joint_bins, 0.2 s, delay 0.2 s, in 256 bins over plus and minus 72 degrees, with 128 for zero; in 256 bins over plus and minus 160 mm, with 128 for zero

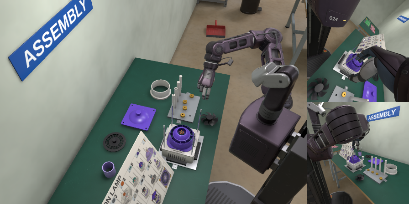R joints 118 56 -104 122 138 -66 -53, 339 -94 276, -1 1 -100, -35 94 1, 47, tips 13 10 105, 20 69 106, 5 70 105, -8 34 55, -18 33 50. Torso joints 646. Base. Camera -56 643 1124, 48 -47 -74, -73 -68 -3

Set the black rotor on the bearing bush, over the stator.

120 135 122 130 119 133 120 150 128 128 128 128 128 128 128 128 128 128 128 128 128 128 128 129 128 128 128
